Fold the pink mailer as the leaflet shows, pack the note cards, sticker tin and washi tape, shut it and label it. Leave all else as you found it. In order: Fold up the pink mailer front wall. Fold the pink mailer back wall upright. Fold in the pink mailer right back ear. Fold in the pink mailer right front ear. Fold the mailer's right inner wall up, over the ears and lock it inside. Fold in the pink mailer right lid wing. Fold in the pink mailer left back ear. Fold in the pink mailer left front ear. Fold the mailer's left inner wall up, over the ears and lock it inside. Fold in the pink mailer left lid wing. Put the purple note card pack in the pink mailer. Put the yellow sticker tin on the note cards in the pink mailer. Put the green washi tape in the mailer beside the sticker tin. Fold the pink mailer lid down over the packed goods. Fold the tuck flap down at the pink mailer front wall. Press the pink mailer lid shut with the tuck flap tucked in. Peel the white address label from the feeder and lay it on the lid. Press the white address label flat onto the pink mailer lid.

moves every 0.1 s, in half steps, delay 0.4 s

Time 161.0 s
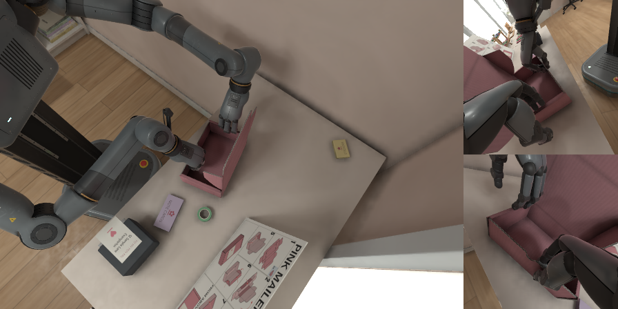C567 R470707331486598512595517473000t517537623i524552625m506551625r487548621e385668273 L500694364506599516537483592049t517485624i526421625m506418626r485422621e437644427

Lt503499500i500497500
Lt527485499i501485499m500491502r500496501
Rt504528487m500498498 Lt549463488i504464493m500468501r498480501
Lt549444471i506447479m500446491r496460495
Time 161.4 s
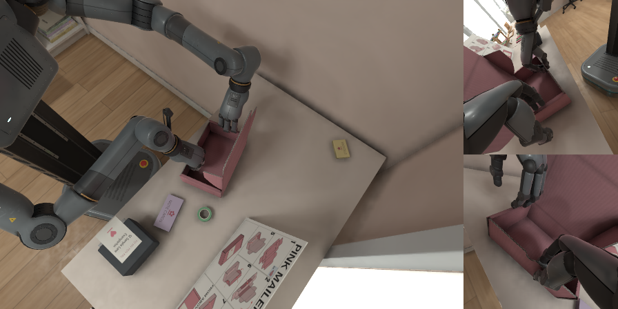C567 R470707331486598512595517473000t517537623i524552625m506551625r487548621e385668273 L500693364506598516536483591047t517485623i526422625m506421625r485422621e437644427

Lt522435457i505457478m500445480r495447481
Lt489445462m500465481r496462482
Lt482468478i501493493m500484488
Lt493492495i500497496m500493494r499491492
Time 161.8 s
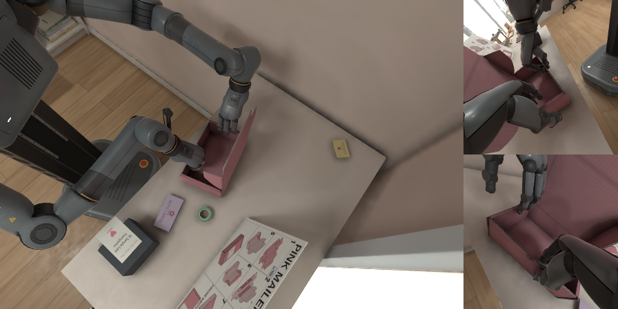C567 R470707331486598512595517473000t517537623i524552625m506551624r487548621e385668273 L500693364506598516536483591049t567451612i530384618m506388626r483400622e437644427

Lt497503505i500504503m500516511r500502501
Lt494511513i498515513m500567518r504545518
Lt484516516i497522516m500602486r508592500
Lt478518514i497523514m500581448r507590459
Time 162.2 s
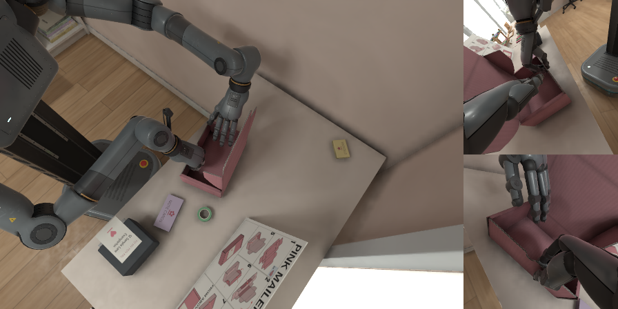C567 R470707331486598512595517473000t517537623i524552625m506551624r487548621e385668273 L500693364506598516536483591026t561399575i533361601m506352606r479361603e437644427

Lt482513507m500538443r503551440
Lt491506502m500506469
Lt497504501
Lt498502501i500501501
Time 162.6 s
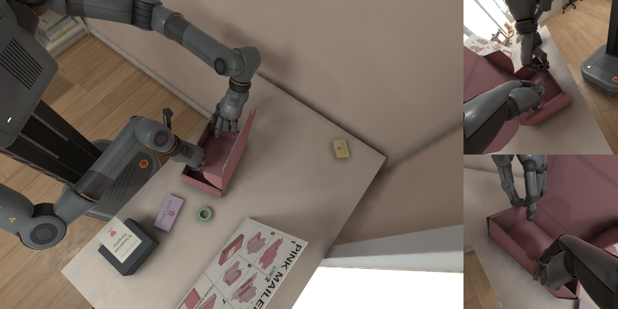C567 R470707331486598512595517473000t517537623i524552625m506551624r487548621e385668273 L500693364506598516536483591000t547415592i530383617m506454596r487451601e437644427

L506498510501492502500m500500499r500500499
L514492531499480505500t499500499
L521488548498470508500
L523488551499466510500
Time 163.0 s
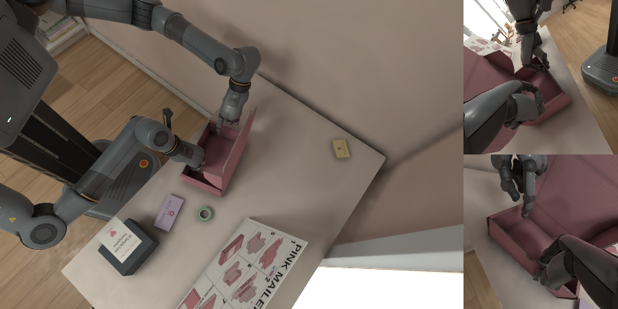C567 R470707331486598512595517473000t517537623i524552625m506551624r487548621e385668273 L500693364506599516536483591000t537423595i530390620m506460565r487463560e437644427

Rm500498500r500498499 L522490550501466509500
L521490543500466507500
L521492539498466508500
L518494534498466508500
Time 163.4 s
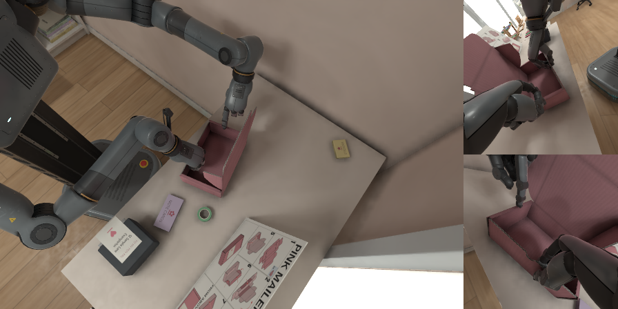C567 R470707331486598512595517473000t517537623i524552625m506551624r487548621e385668273 L504691373498599516518485597000t536423594i530390621m506460565r487463560e436643431

L517496529500466507500
L519498524500466507500
L529496513500466507500
L547494498499472505500
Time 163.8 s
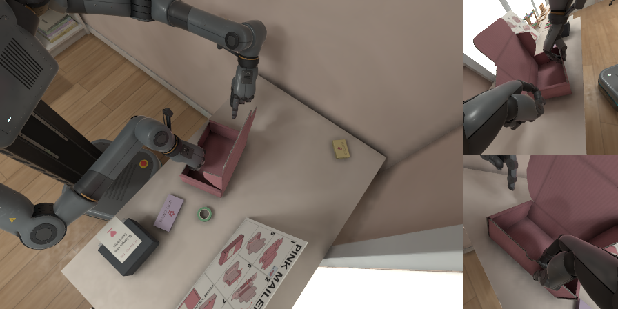C567 R470707331486598512595517473000t517537623i524552625m506551625r487548621e385668273 L508689382488598513493486599000t536423594i530390621m506460565r487463560e434642436

L561494473499480503500
L559494451
L533494446500498500500
L489500458496500498500
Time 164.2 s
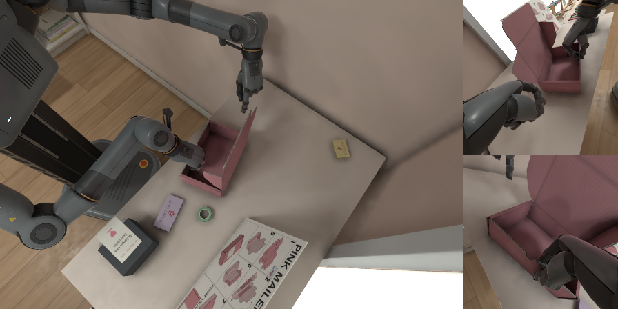C567 R470707331486598512595517473000t517537623i524552625m506551625r487548621e385668273 L514688384480598508470486594000t536423594i530390621m506460565r487463560e436641434

L452506482491500496500
L437510507487498494500e447544587
L432512507482496492500e440542587
L433514488477496493500e438542569
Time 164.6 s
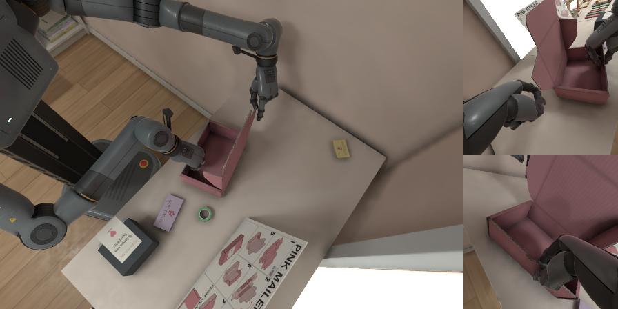C567 R470707331486598512595517474000t517537623i524552625m506551625r487548621e385668273 L520687374479598506466487593000t536423594i530390621m506460565r487463560e441638423

L439516464475498494500t499499499i500501500
L458512444475498494500
L475508445480500493500
R500508500 L491504468489502497500i500496499
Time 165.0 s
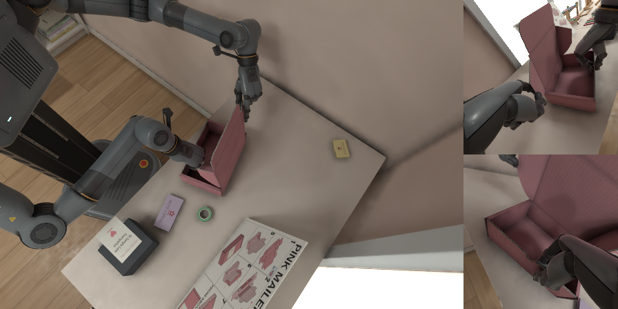C567 R469707332485598511595517474000t517537623i524551625m506551625r487548621e385668273 L506689374485599493461501592000t536424595i529390621m506460565r487463560e428648441

hold
R498508501 Li500496498
L502500499500500500500i500496498
hold
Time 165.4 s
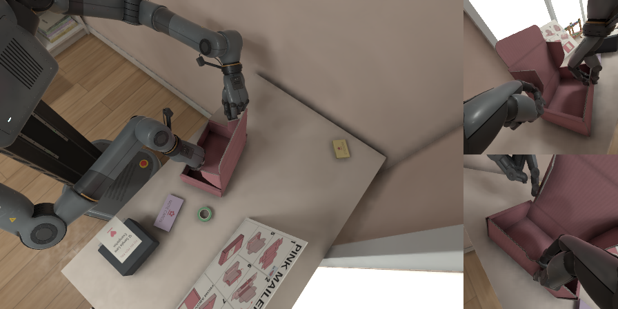C567 R470707331485598512595517474000t517537623i524551625m506551625r487548621e385668273 L500691364489597479461515591000t535423594i529393621m506460565r487463560e422654443

hold
L505506481494498497500
L511512463488496495500i500496499
L516516460488496495500
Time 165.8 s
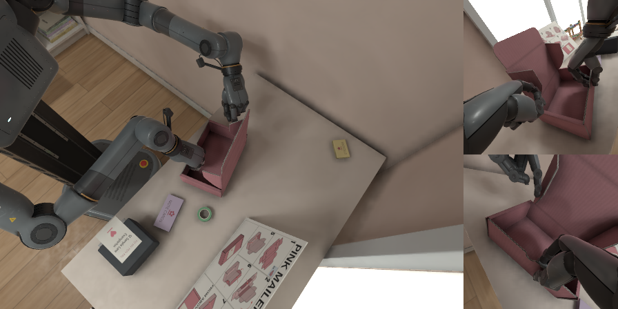C567 R470707331485598512595517473000t517537623i524551625m506551625r487548621e385668273 L500691364489597479461515591000t535423594i529391621m506460565r487463560e422654443

L521514465490498494500
L522514471491498496500
L524512477492498498500
L515508486496498498500
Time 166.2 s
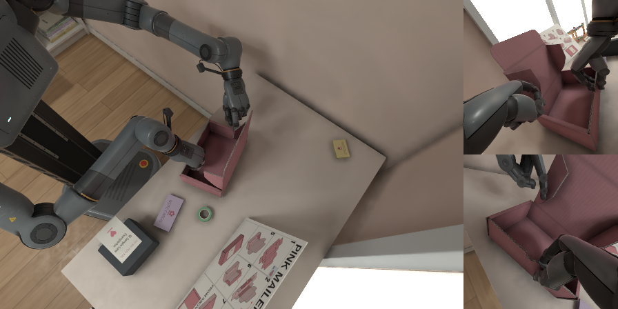C567 R470707331486598512595517473000t517537623i524551625m506551625r487548621e385668273 L502692358492596472459522588000t535423594i530389621m506460565r487463560e422656439

hold
Li500497498
L503500501
Rt503528487 Li500498499
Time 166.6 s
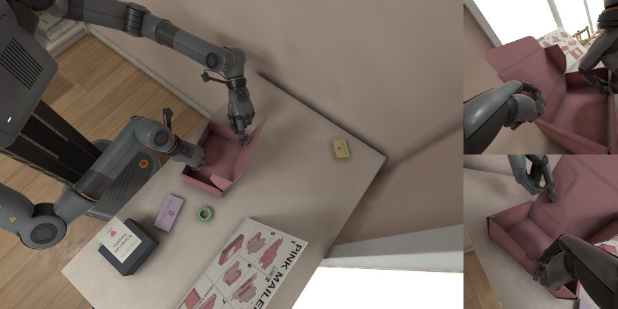C567 R470707332486598512595517473000t517537623i524552625m506551625r487548621e385668273 L506695353495594467459528587000t535423594i530390621m506460565r487463560e424658434

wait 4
L500500504
L485496523
L468492544
L458490555
L452492556
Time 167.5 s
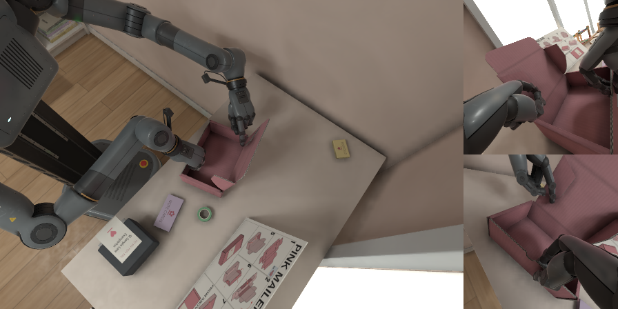C567 R470707332486598512595517473000t517537623i524552625m506551625r487548621e385668273 L506695353495594467459529587000t535423594i530390620m506460565r487463560e423658435

L448494554i500499500
L449496551i500501501
L466498534i500502501
hold
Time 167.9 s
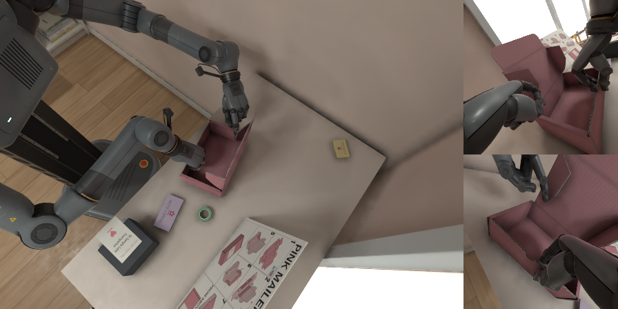C567 R470707332486598512595517473000t517537623i524552625m506551625r487548621e385668273 L499693362495594467459529587000t535423594i530388620m506460565r487463560e415659446

Li500501500
L502502499
hold
hold
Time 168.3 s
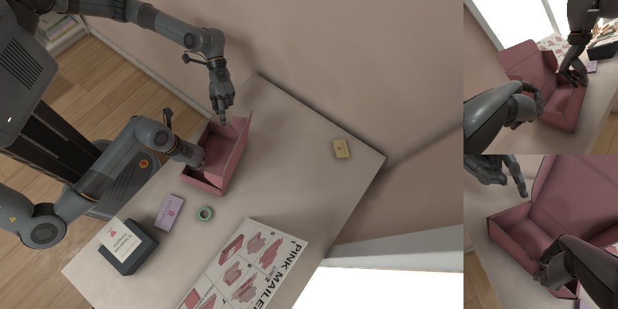C567 R470707332486598512595517473000t517537623i524552625m506551625r487548621e385668273 L490692371495594467459529586000t535423594i530389621m506460565r487463560e407658453

R499506498498500501500t502518494i499487494m500499499r500499500 L500500512
Rt500503499i500498499m500499500r500499500 L500500523
R499504498t500499500i500501500m500501500r500501500 L499500526
R499498498t500499500i500501500m500502500r500502500 L497502527500498500500
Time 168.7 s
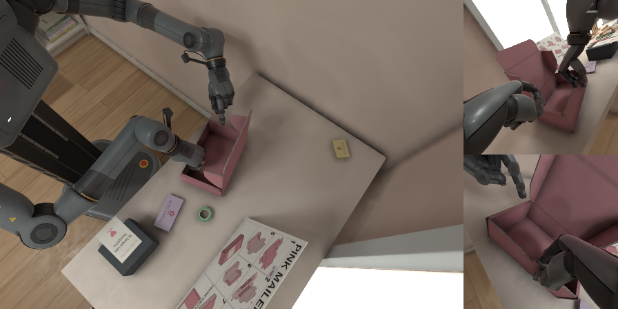C567 R470707332486598512595517474000t517537623i524551625m506551625r487548621e385668273 L490692370495594467459528587000t535423594i530390621m506460565r487463560e408658453

R498476497499500498500t500499500i500502500m500503500r500503500 L496502525506486499500
R498452497498502497500t500498500i500502500m500503500r500503500 L495500524513472499500
R495438496497504495500t500493499i501511500m500510500r499511500 L493498523513466499500
R492440491495504496500t500489500i501514500m500514500r499515500 L496498521513466499500
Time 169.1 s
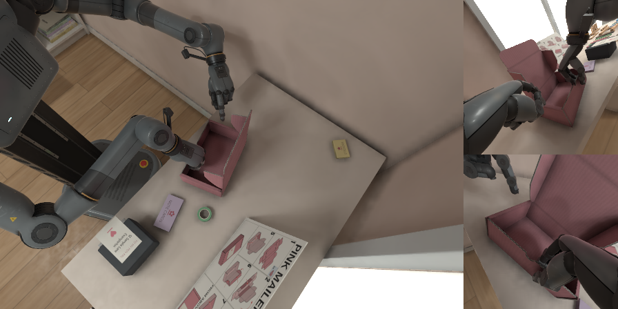C567 R470707332485598511595517473001t517535624i524553625m506552625r487549621e385668273 L490692376495594467458529586000t535423594i530390621m506460565r487463560e405657455

R484454470495504496500t500485500i502516500m500517500r498519500 L505498516513468499500
R476470447494504494500t500484500i502516500m500515500r498518500 L516500511513468499500
R463486422494504494500t500483500i502516500m500517500r498518500e452498442 L525500504513468502500
R455496408494504494500t500482500i502517500m500518500r499515500e434496432 L532498500513470502500
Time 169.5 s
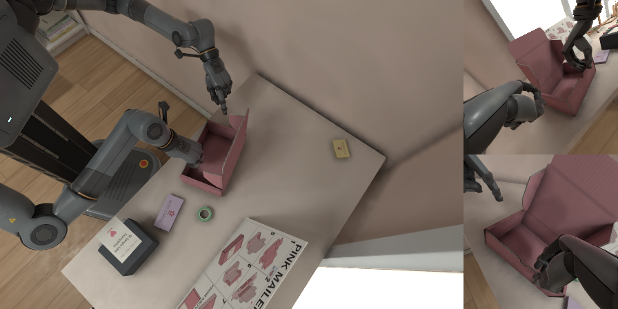C567 R469695330489599509595513471017t517528623i525563625m506562625r486559621e387666272 L489693382503597476439520576000t535423594i530390621m506460565r487463560e399656460

R456506405494506494500t500484500i501516500m500517500r499516500e423496436 L536500498511470503500
R459516410494506494500t500491500r499512500e420492443 L537500497510470501500
R463526417494504494500t500497500 L538500494508472502500
R466536423495502496500 L538500489509474504500
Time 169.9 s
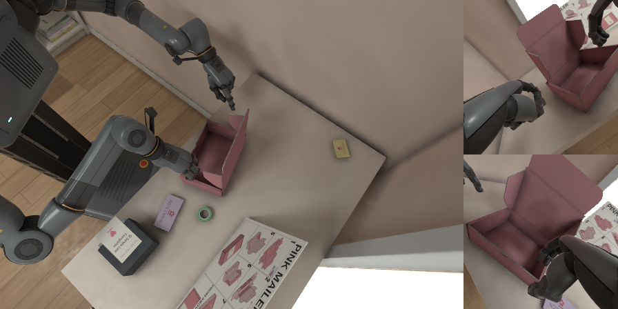C567 R461691315494600505594507467059t517508624i527584625m506584625r484582621e377666260 L495693383506599487422513561000t535423594i530390621m506460565r487463560e400658457

R470542425495502496500 L538502485508474505500
R474542432495504496500 L536500486506478503500
R483526459 L523500491504486500500
R495508487
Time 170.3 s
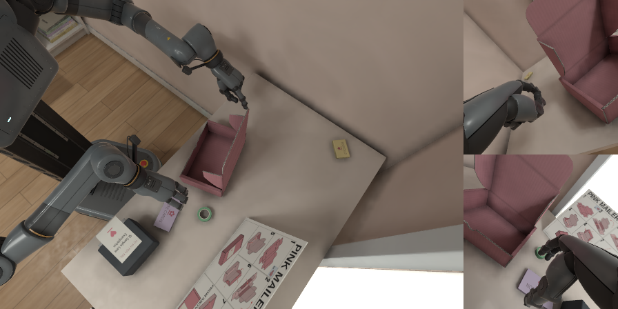C567 R453696296499600501593502464078t517499624i528594625m506594625r483594621e359664249 L503692382506600495410507543000t535423594i530390621m506460565r487463560e407661449

L501500502500500500500
hold
hold
R504522507
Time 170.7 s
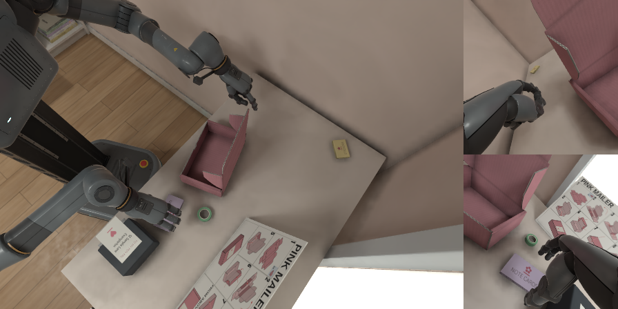C567 R449702286501600499593499463078t517499624i528594625m506594625r483594621e350662246 L508693380505600499406505533000t535423594i530390620m506460565r487463560e412662444

R508542514
R507546512
R503542505e500506504
R501526502502500499500
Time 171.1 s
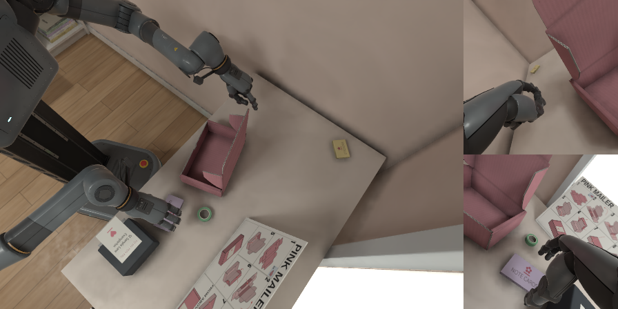C567 R450704287501600499593499463078t517499624i528594625m506594625r483594621e351663247 L508692380505600499406505533000t535423594i530390620m506460565r487463560e412662444

hold
hold
hold
hold
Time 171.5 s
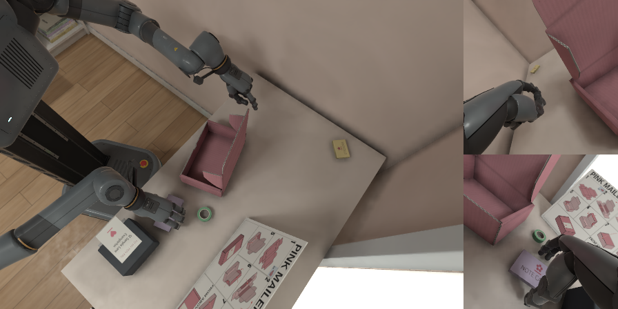C567 R451712288501600499593499463078t517499624i528594625m506594625r483594621e351665248 L508693381505600499406505533000t535423594i530390620m506460565r487463560e412662444

R500504500
R500508500
R498508501
R500508500
R500510500
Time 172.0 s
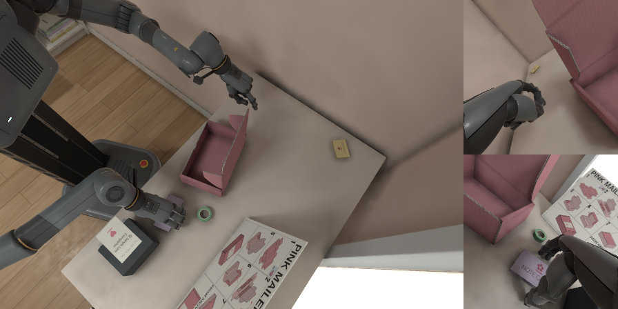C567 R451712288501600500593499463078t517499624i528594625m506594625r483594621e351665249 L508692380505600498406505533000t535423594i530390620m506460565r487463560e412662444

R500500500
hold
hold
hold
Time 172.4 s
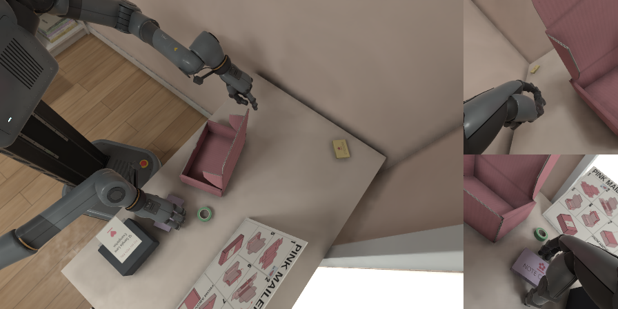C567 R451714288501600500593499463078t517499624i528594625m506594625r483594621e351665249 L508692381505600498406505533000t535423594i530390620m506460565r487463560e412662444

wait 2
Rm500499500
Rt500504500i500497500m500496500r500496500
hold
Rt500504500i500497500m500495500r500496500
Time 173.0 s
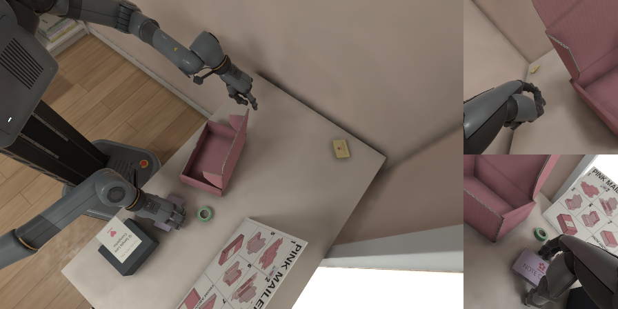C567 R451714288501600500593499463078t517499624i528594625m506594625r483594621e351665249 L508692380505600498406505533000t535423594i530390620m506460565r487463560e412662444

Rt500504500i500497500m500495500r500496500
Ri500497500m500495500r500496500
Rt500504500i500497500m500495500r500496500
Rt500504500i500497500m500495500r500496500
Ri500497500m500495500r500495500
Rt500503500i500497500m500495500r500495500
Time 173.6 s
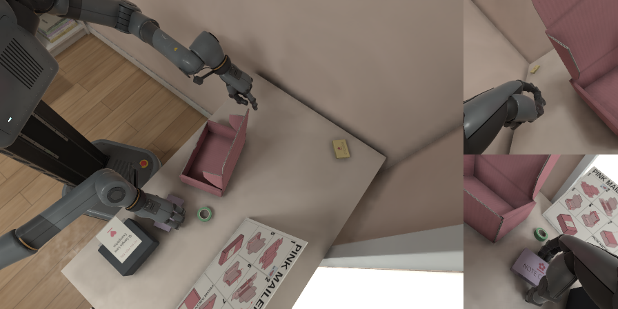C567 R451714288501600500593499463067t517505624i527590625m506588625r484588621e351665249 L508692380505600498406505533000t535423594i530390620m506460565r487463560e412662444

Rt500504500i500497500m500495500r500495500
Ri500497500m500495500r500495500
Rt500499500i500496500m500499500r500495500
Ri500496500r500499500
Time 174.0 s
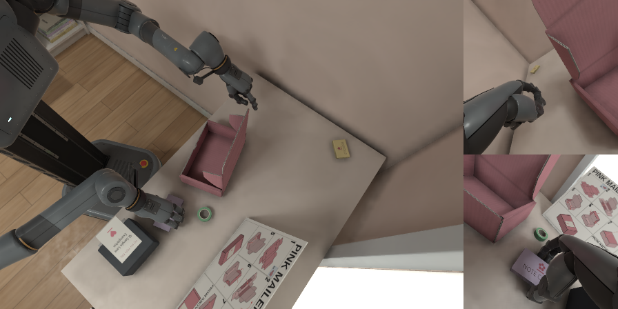C567 R451714288501600500593499463059t517509624i527586625m506582625r484583621e351665249 L508692380505600498406505533000t535423594i530390620m506460565r487463560e412662444

Ri500496500
Ri500495500
Ri500495500
Rt500503500i500499500m500498500r500499500
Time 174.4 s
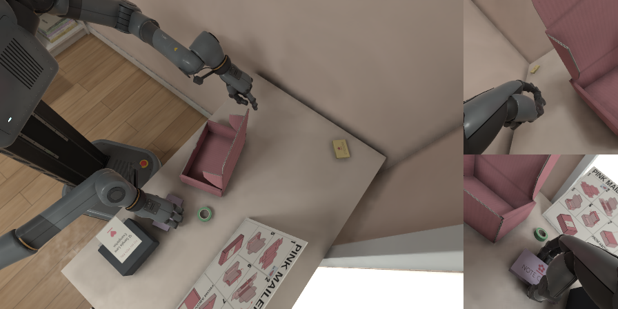C567 R451714288501600500593499463055t517509624i527582625m506580625r485578621e351665249 L508692380505600498406505533000t535423594i530390620m506460565r487463560e412662444

Rt500508499i500498499m500497499
Rt501513499i500496499m500496499r500498499
Rt501512499i500494499
Rt501513499i499492499m500495499
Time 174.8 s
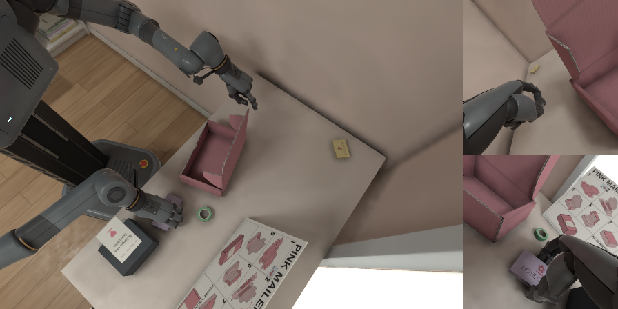C567 R451714288501600500593499463055t517508624i526578625m506580625r485578621e351665249 L508692380505600498406505533000t535423594i530390620m506460565r487463560e412662444

hold
hold
R500474500
R501446502
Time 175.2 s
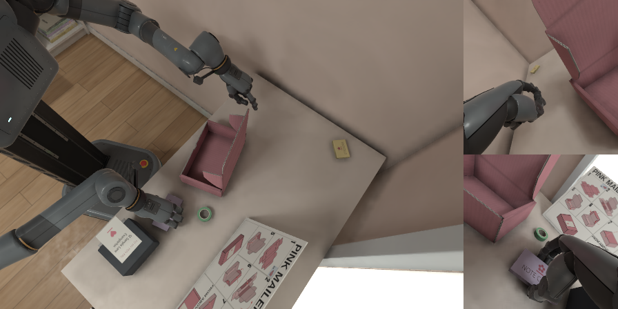C567 R451714288501600500593499463051t517510623i526579625m506578624r485578621e351665249 L508692380505600498406505533000t535423594i530390620m506460565r487463560e412662444

R504426511
R511418523
R520424542
R528442560e570504524
R536464576e580508537
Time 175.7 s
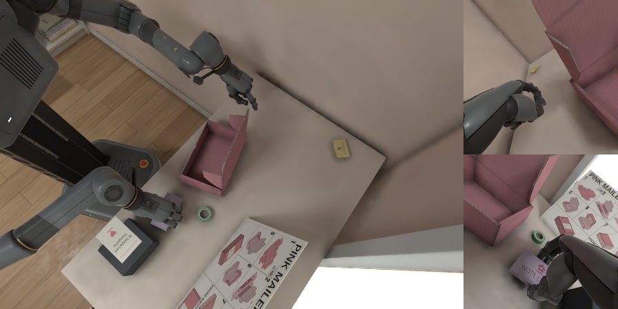C567 R451706289501600500593499463051t517510623i526578625m506578624r485578621e353664248 L508692380505600499406505533000t535423594i530390620m506460565r487463560e412662444

R538488584
R538496589
R540498588
R543498586
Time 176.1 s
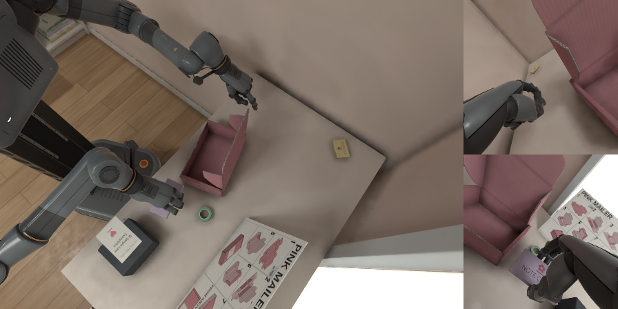C567 R456691299501600500593499463051t517510623i526578625m506578624r485578621e367665253 L508692380505600499406505533000t535423594i530390620m506460565r487463560e412662444

R548500581499500498500e564492562
R556502564e559484553
R567506547e554480549
R574508531e549478543
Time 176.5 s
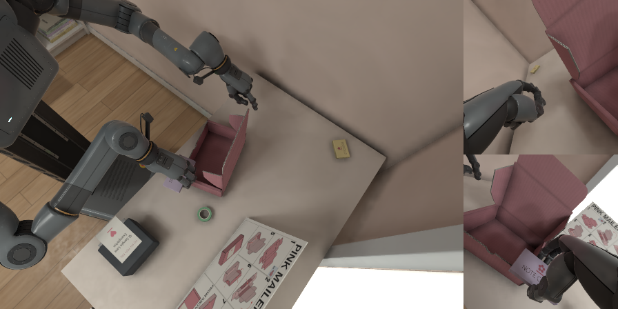C567 R465691319500600500593500463051t517510623i526578625m506578624r485578621e382667267 L508692380505600499406505533000t535423594i530390620m506460565r487463560e412662444

R572508520e541476538
R545504509
hold
R500500496
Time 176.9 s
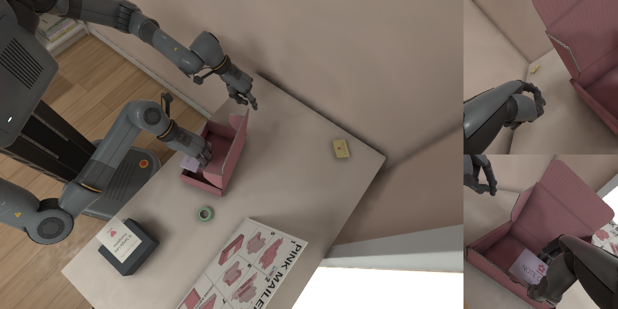C567 R479692332501600499593499462051t517510623i526578625m506578624r485578621e395663279 L508693381505600499406505533000t535423594i530390620m506460565r487463560e412662444

hold
hold
hold
R505528497
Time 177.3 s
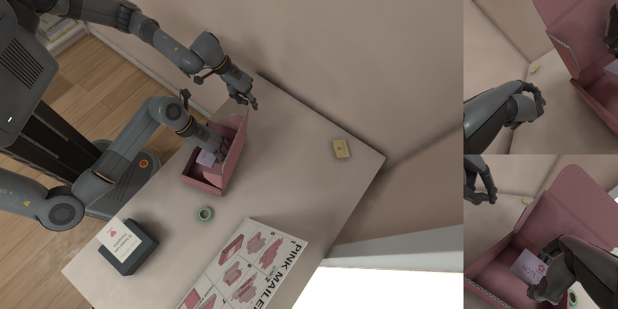C567 R487693334501600499593499462051t517510623i526578625m506578624r485578621e398661282 L509693381505600498406505533000t535423594i530390620m506460565r487463560e412662444

R508554493
R505562492
R504558495
R500556500
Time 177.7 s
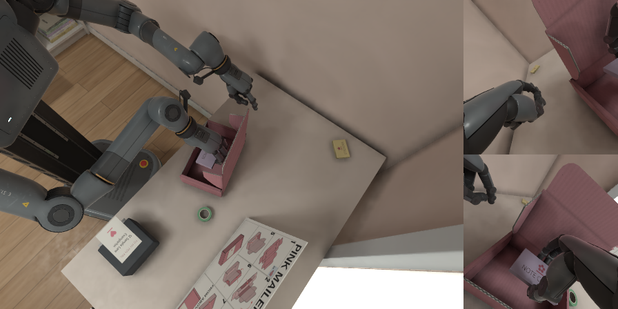C567 R487693334501600500593499462051t517510623i526578625m506578624r485578621e397661282 L509693381505600498406505533000t535423594i530390620m506460565r487463560e412662444

R498550501
R500530500
hold
hold
